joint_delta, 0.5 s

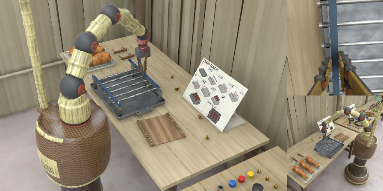R joints -10 38 23 72 -1 47 -60, 715 124 155, 1 -1 -100, -94 33 -1, 15. Torso joints 282. Base. Camera -868 -1259 1462, 61 53 -58, 66 -75 0

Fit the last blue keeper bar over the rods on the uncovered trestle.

R510533487464504518492493 B500500500
